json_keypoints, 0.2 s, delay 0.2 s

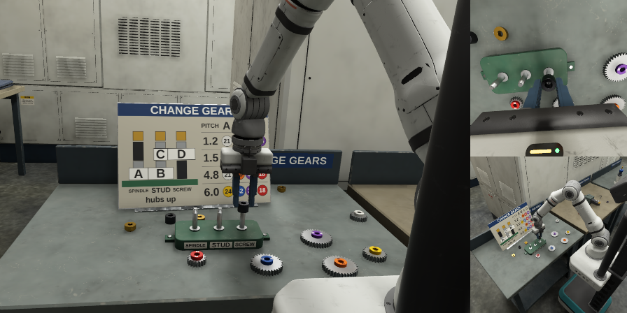R 511 193 957, -1 0 -100, -2 -100 0, 25. Base. Camera -316 355 1306, 95 -16 -28, -15 -99 6
{"arm": {"points": [512.3, 193.3, 1076.9, 511.8, 215.3, 956.8, 511.0, 170.4, 957.0]}, "base": [0.0, 0.0, 0.000]}

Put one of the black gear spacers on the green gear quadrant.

{"arm": {"points": [512.2, 193.0, 1043.6, 511.6, 210.0, 923.5, 511.0, 175.0, 923.6]}, "base": [0.1, 0.0, 0.000]}
